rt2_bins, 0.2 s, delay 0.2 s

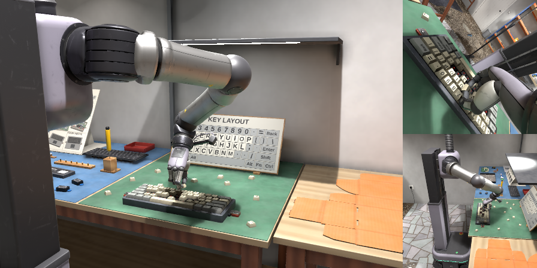R 360 -150 42, 0 0 -100, -99 -14 0, 6, tips 15 25 91, 15 50 92, 5 37 56, -8 35 50. Base. Camera -497 -587 421, 89 39 -22, 40 -92 -1

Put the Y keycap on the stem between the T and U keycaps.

0 128 128 127 128 128 128 255 128 128 128 128 128 128 128 128 128 128 128 128 128 128 128
